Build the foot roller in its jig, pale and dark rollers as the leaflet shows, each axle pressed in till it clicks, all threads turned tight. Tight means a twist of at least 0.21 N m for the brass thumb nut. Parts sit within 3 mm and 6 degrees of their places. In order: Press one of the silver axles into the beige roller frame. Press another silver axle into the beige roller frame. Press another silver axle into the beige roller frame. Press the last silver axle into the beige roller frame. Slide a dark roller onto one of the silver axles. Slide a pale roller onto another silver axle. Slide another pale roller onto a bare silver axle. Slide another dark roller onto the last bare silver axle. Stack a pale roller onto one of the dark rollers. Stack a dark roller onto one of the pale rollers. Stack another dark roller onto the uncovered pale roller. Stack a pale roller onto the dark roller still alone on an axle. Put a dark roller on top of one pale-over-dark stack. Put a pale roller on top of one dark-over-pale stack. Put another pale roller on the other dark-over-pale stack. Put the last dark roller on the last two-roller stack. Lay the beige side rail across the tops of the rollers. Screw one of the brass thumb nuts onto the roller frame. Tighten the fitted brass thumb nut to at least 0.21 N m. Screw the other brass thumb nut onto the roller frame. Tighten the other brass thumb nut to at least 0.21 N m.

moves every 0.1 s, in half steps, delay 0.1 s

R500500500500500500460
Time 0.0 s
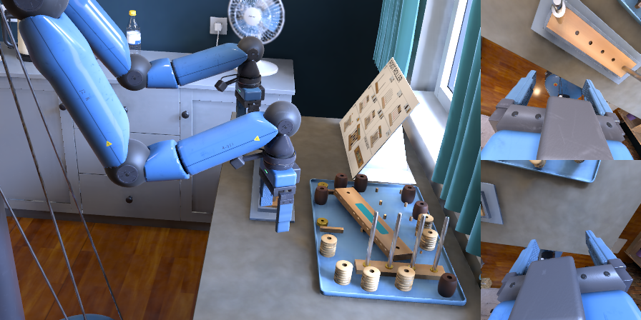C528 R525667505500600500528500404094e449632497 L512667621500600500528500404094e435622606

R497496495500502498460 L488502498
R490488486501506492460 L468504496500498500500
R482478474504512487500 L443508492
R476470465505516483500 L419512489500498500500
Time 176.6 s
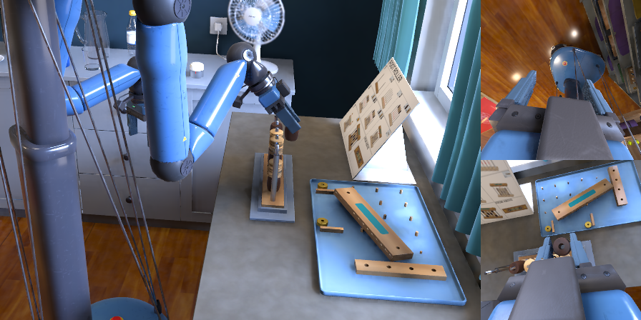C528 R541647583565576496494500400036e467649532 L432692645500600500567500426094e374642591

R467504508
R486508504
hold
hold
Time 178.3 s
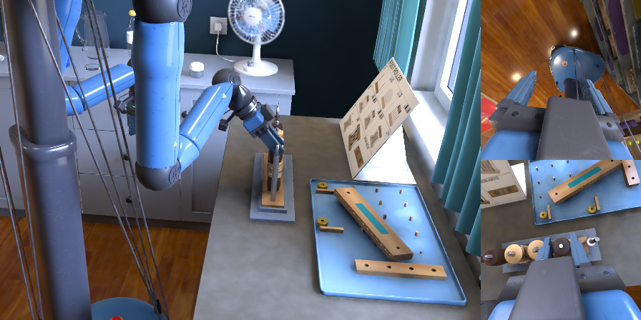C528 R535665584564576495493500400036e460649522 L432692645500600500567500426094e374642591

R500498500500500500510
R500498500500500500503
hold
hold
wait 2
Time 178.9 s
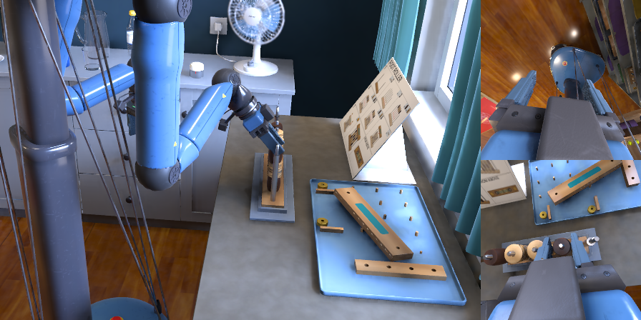C528 R535665584564576495493500400039e460649522 L432692645500600500567500426094e374642591

hold
R486486501
R470472503500498500534
R458454508500496500500
R455436513502492501500
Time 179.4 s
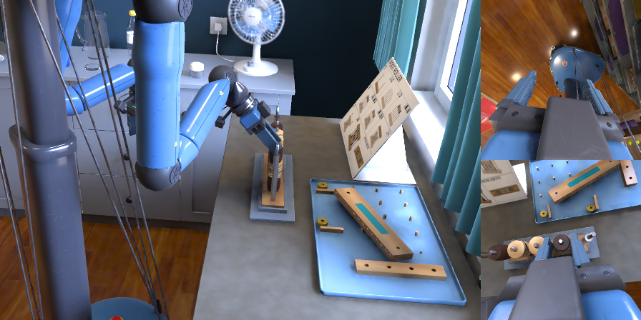C528 R531662585564576496494500400039e460649521 L432692645500600500567500426094e374642591

R471426522501482503500
R492422530500470504500
R509430531501466505500
R523442528501466505500
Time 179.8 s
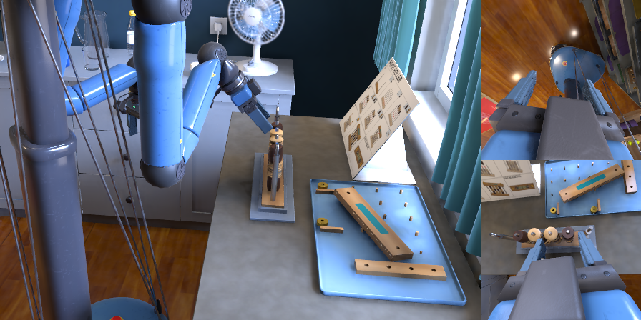C528 R525647589563577505508500400073e463649527 L432692645500600500567500426094e374642591

R530458520499464506500
R535470516499464506500
R539484509499466506500
R544496505500466504500
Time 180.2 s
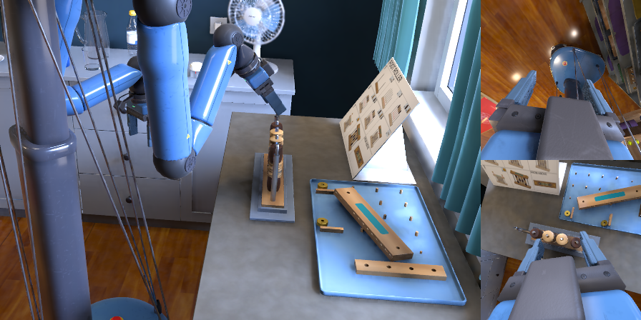C528 R531637594555580521534501406073e469649536 L432692645500600500567500426094e374642591

R548506501500464504500
R554516495497464505500
R559526491498466503500
R561536487498466503500
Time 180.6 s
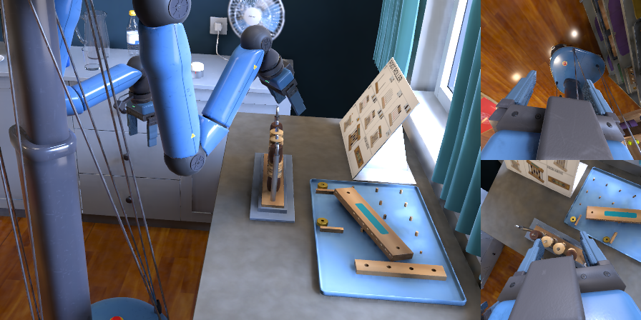C528 R542638594544583534558502419073e475648538 L432692645500600500567499426094e374642591

R563544484497464505500
R567550481497466505500
R569556478497466505500
R569560473495464504500
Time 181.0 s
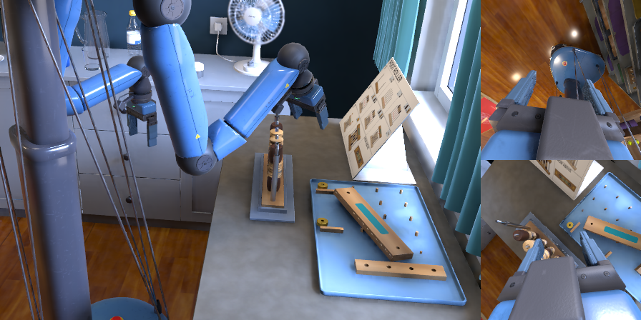C528 R556648591530585543578504437073e482647537 L432692645500600500567499426094e374642591

R566558471496464502500
R562556467496466502500
R558556465495466501500
R556554461495466501500
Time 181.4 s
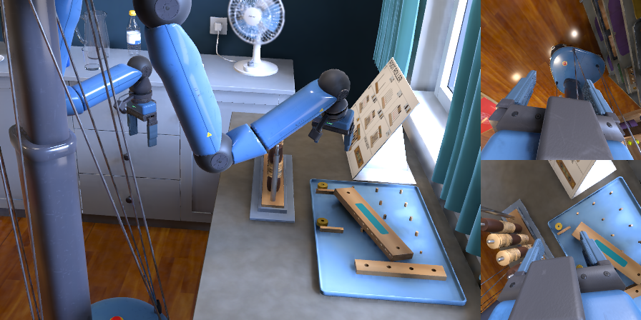C528 R571661584515587547592506461073e493644537 L432692645500600500567500426094e374642591

R552550459494466503500
R548550454494464503500
R545548452495464501500
R542548448493466500500
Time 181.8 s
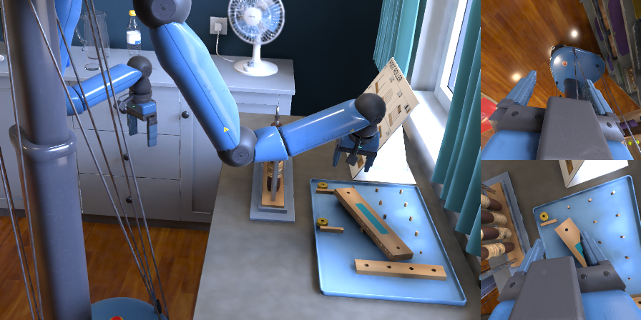C528 R583673575500589546599507487073e506638535 L432692645500600500567500426094e374642591

R537544445493466500500
R534542443494466499500
R529540443494466499500
R524536444495470501500
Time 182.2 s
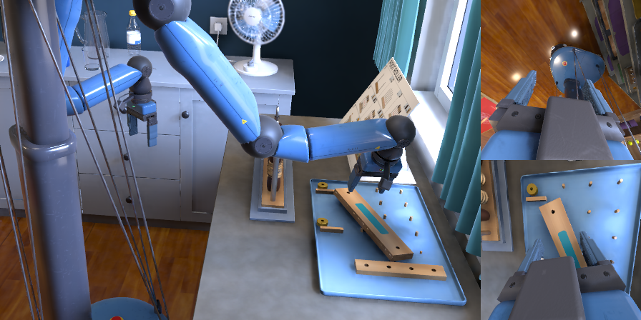C528 R592684561486591539598508516073e522628532 L432692645500600500567500426094e374642591

R519526456496476500500
R511516469497484498500
R504508486498492499500
hold
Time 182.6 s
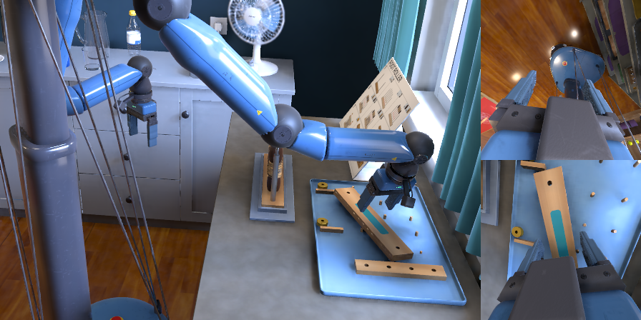C528 R595689553480592535595508531073e528623530 L432692645500600500567500426094e374642591

hold
hold
R497512501498500499500
R495524501
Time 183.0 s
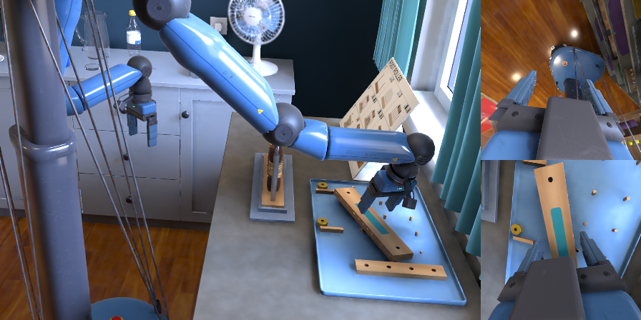C528 R595689552480592534594508532073e528622530 L432692645500600500567500426094e374642591

R493532500497502501500
R493532500497502501460
R495530501498500499460
R497524501501500498460
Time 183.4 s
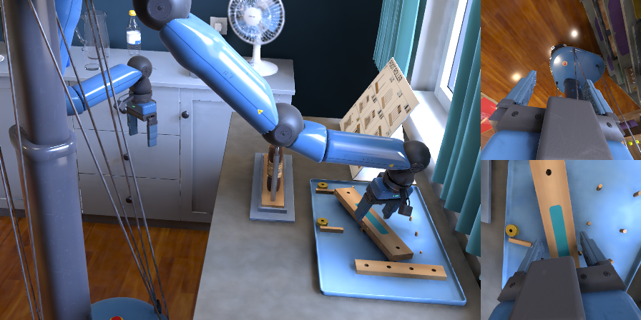C528 R594696552480592533595509531073e528623531 L432692645500600500567500426094e374642591

R500512500
R500502500500500500500
R500500500500500500460
R498500499500500500490
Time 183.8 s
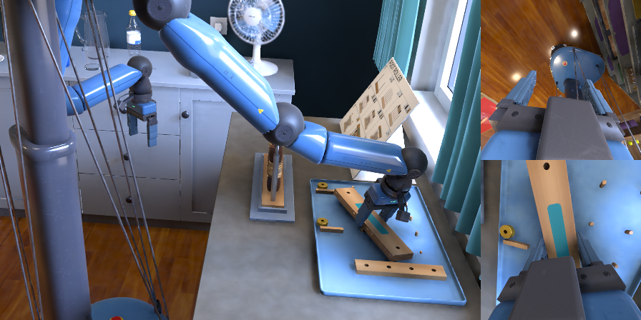C528 R594699553481592533595509532060e528622531 L432692645500600500567500426094e374642591

R498500499500500500490
R498500499499500502490
hold
hold
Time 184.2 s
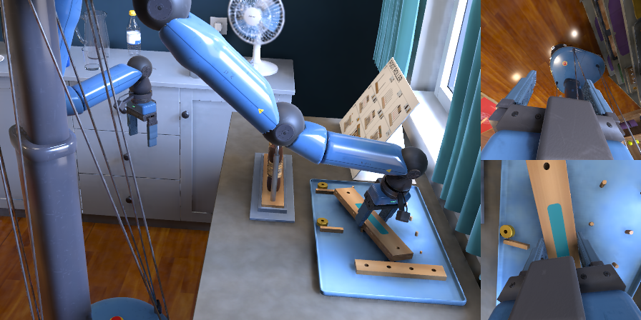C528 R594699552480592533595509531060e529622531 L432692645500600500567500426094e374642591

R500498500
R500490500e497494501 L500490500e500492500
R500474500e497480501 L500474500e500476500
R500458500e496468500 L498460499e500464500
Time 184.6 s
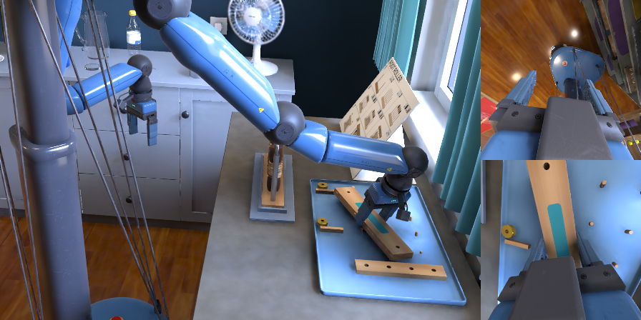C528 R594698552480592533595509531059e529622531 L433690645500600500567500426094e374641591

R500446500e494466499 L498452499e502460501
R500450500e496466500 L497454501e502460501
R500458500e498462499 L499460502e500462500
R500464500e500462500 L500464500e500462500
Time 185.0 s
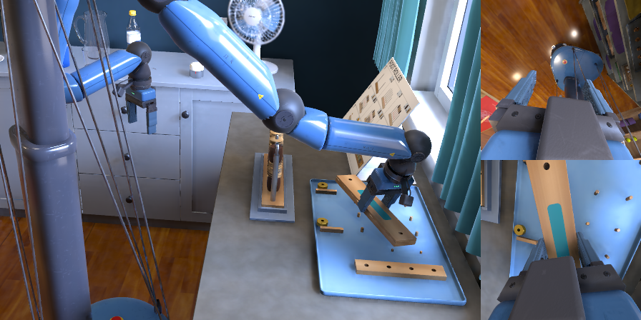C528 R593688552480592533595509531059e528614531 L432680645500600500567500426094e374633591

R500462500e500462500 L500464500e500462500
R500464500e500462500 L500466500e500460500
R500472500e503458499 L500476500e498460499
Re504472500 L498490499e498476499
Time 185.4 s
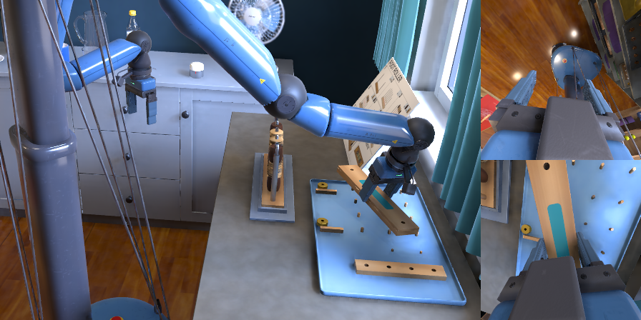C528 R594680552480592533595509531059e528606531 L432672645500600500567500426094e374625591

L498498499e498492499
R498500499500500500500
hold
hold
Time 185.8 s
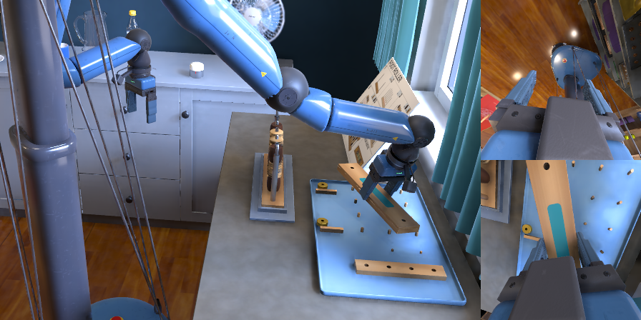C528 R594679552480592533595509531059e529602531 L432672645500600500567500426094e374622591

R487490513501502498500
R475480527501506498500
R458472543501510498500
R446464556499512497500
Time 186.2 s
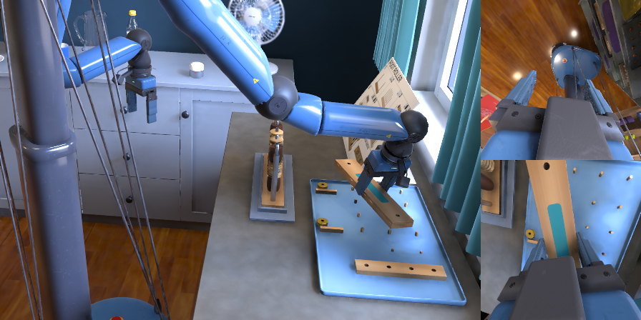C528 R590677556483593534596508528059e523607532 L433672645500600500567500426094e374622591

R439460564499514497500
R438456566502514497500
R438458566502514497500
R440458567499514497500
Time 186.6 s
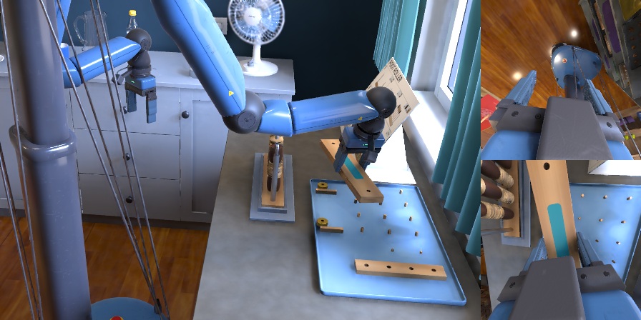C528 R577668571489593535598505518059e507618535 L432672645500600500567500426094e374622591

R440458567499514497500
R437458567501514498500
R437458567501514498500
R438458566499514497500
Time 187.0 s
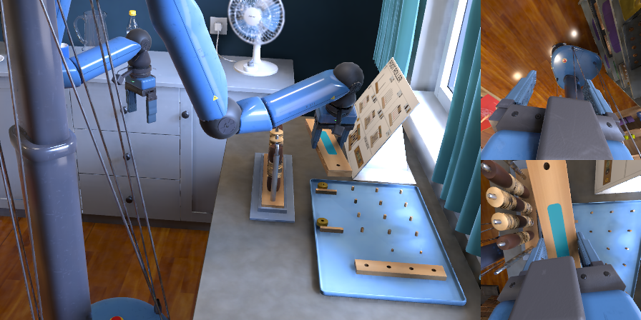C528 R563660586495594535600503506059e494623539 L432672645500600500567500426094e374622591

R440462562499514497500
R446464556499514497500
R460472544499510497500
R474480529501506498500
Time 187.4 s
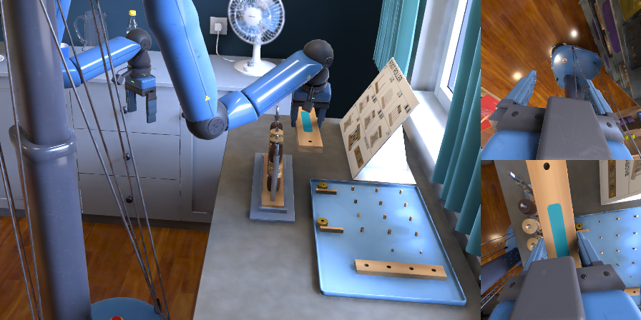C528 R551651599502594534600500495059e486625541 L432672645500600500567500426094e374622591

R487490513
hold
R500498500
hold
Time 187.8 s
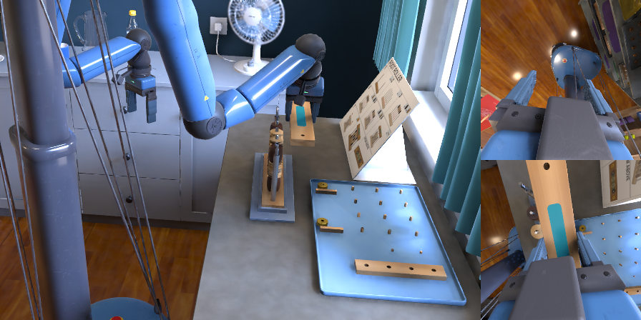C528 R549650602503594534600500493059e485626542 L432672645500600500567500426094e374622591

R497498501
R486500501
R474500501
R461500503
R452502502
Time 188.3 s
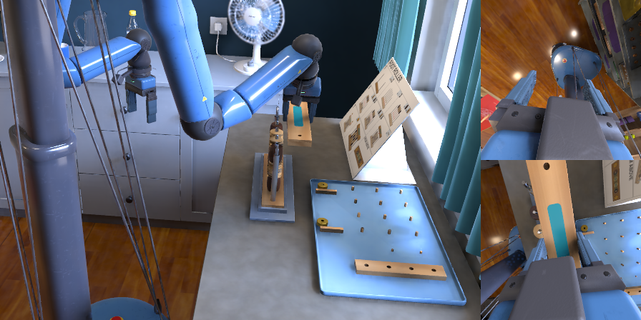C528 R546650602503594534600500493059e483626541 L432672645500600500567500426094e374622591

R452500502499500502500
R458500501
R469502501
R481502500
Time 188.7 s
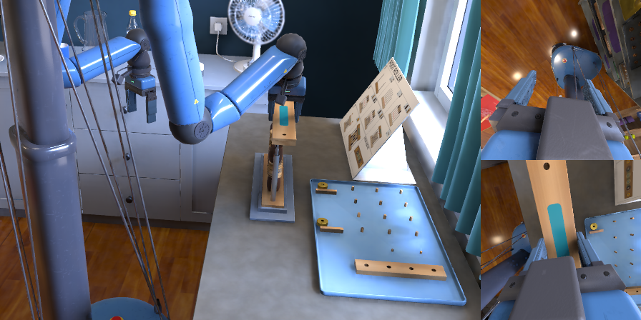C528 R536651603502594534600500493059e477628538 L432672645500600500567500426094e374622591

R490504501500500500500
R497508501
R500508500
R499508497
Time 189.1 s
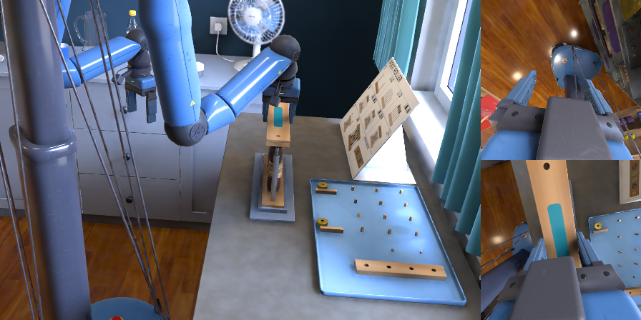C528 R533652603502594534600500493059e475628537 L432672645500600500567500426094e374622591

R498508499
R500506500
R500502500
hold
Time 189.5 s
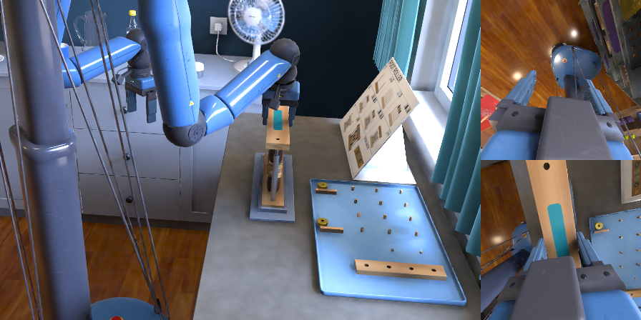C528 R533654603502594534600500493059e474628537 L432672645500600500567500426094e374622591

hold
R500502500
R500506500
R498508499
R498508499
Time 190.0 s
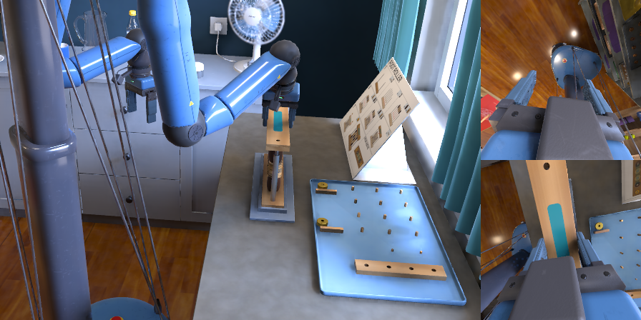C528 R533655603502594534600500493059e474628536 L432672645500600500567500426094e374622591

R500510500
R501512498
R499512497
R500510500
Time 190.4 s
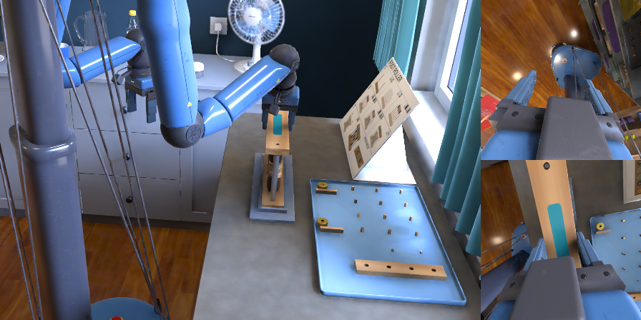C528 R533658603502594534600500493060e473628536 L432672645500600500567500426094e374622591

R500510500
R500508500
R498506499
R498504499
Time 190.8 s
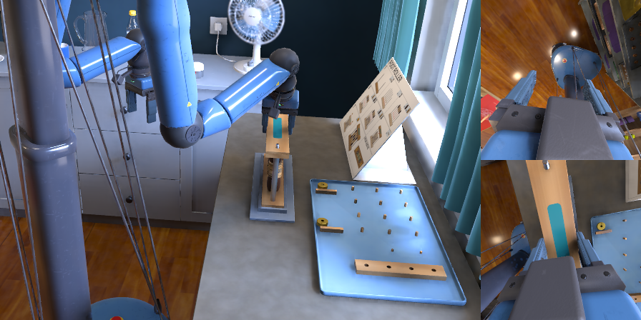C528 R533660603502594534600500493059e472628535 L432672645500600500567500426094e374622591

hold
hold
R500502500500500500513
hold
hold
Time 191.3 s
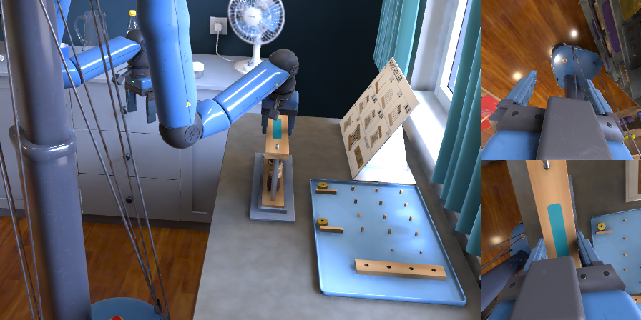C528 R533661603502594534600500493065e472628535 L432672645500600500567500426094e374622591

hold
hold
hold
R500478500
R502456501500500500468
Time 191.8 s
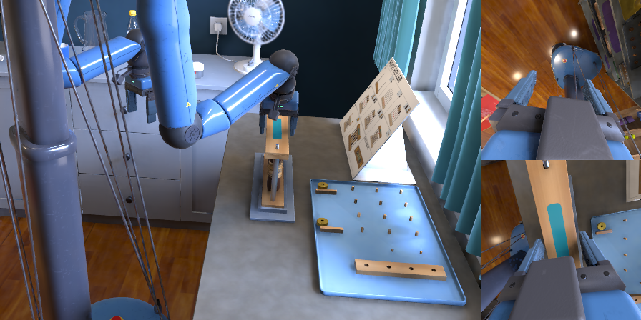C528 R533661603502594534600500493073e472628535 L432672645500600500567500426094e374622591

R509452501497492501500
R520458498496484500500
R534472497496476500500
R541490497493470500500
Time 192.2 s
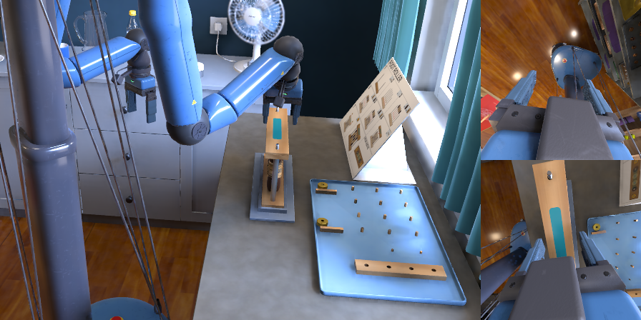C528 R535651603501595532600500499063e477628539 L432672645500600500567500426094e374622591

R548502493493466500500
R550508490494464499500
R551518484492462498500
R552524479490464497500
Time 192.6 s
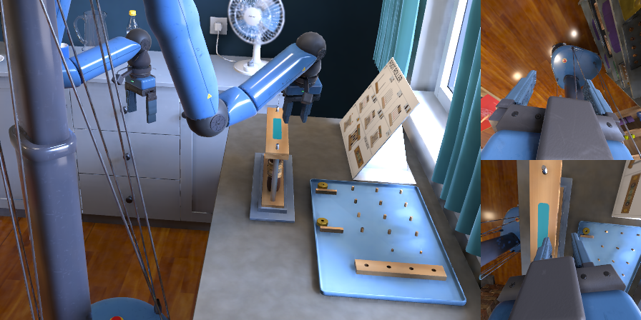C528 R545651601493596527597500524041e488624544 L432672645500600500567500426094e374622591

R552532475491464495500
R554540471494464494500
R554550467494464494500
R555556463491464495500
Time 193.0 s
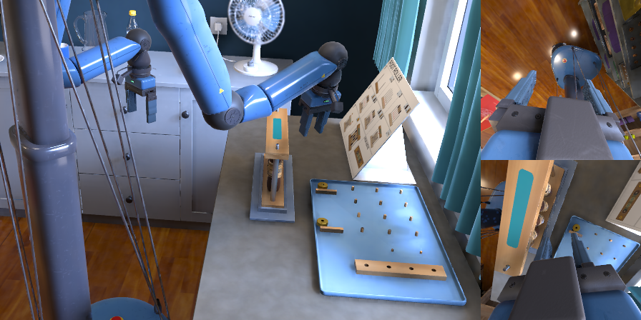C528 R557658596489598519586500551041e496621547 L432672645500600500567500426094e374622591

R551560461492464493500
R547562456493464491500
R537558450493464491500
R525554445493464491500
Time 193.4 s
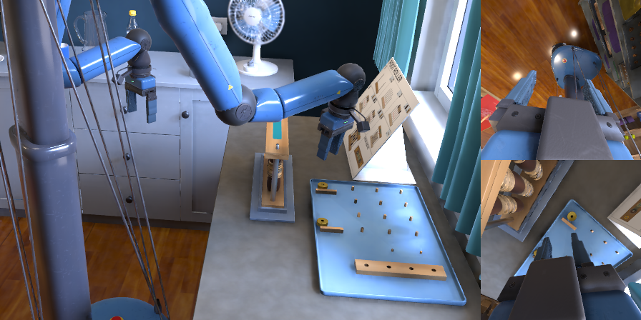C528 R568672587489599510569501572041e503618547 L432672645500600500567500426094e374622591

R512550440496464491500
R501546436496464491500
R491540432496462491500
R482536429496464491500
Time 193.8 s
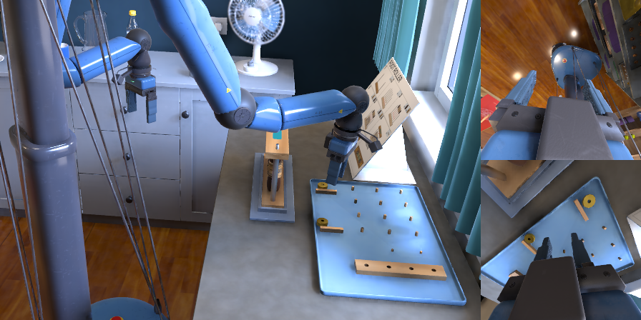C528 R572683573493600504546500589041e501620543 L432672645500600500567500426094e374622591

R472532425498466492500
R467526430497468494500
R471520443497474494500
R477512461499482497500
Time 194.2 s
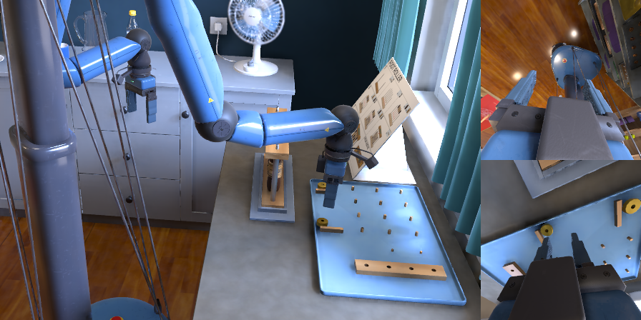C528 R566691558498600500521500598041e490625536 L432672645500600500567500426094e374622591

R488506481
R496502495498498499500
hold
R502498501500500500500
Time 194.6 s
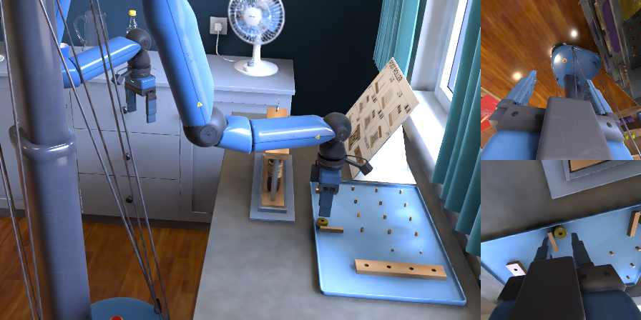C528 R563692552500600500513500599041e485626534 L432672645500600500567500426094e374622591

R500502500
R499518502500496500500
R499534502500490500500
R499536502502492501500
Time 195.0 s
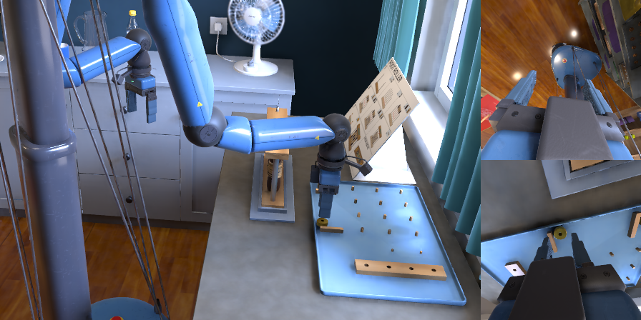C528 R563694553500600499512501599041e486626534 L432672645500600500567500426094e374622591

R499528502502496501500
R500516504
R500508512
R501502514
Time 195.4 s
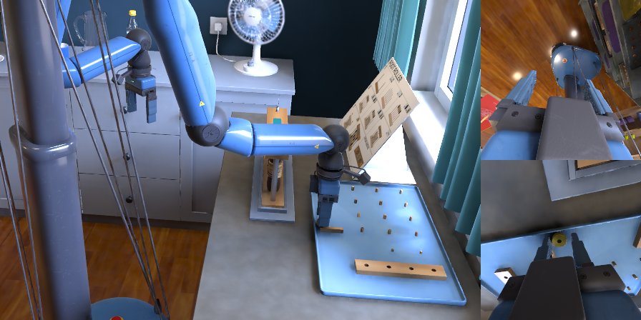C528 R563701554499600500507500600041e487626534 L432672645500600500567500426094e374622591

R501500514
R501500510
hold
hold
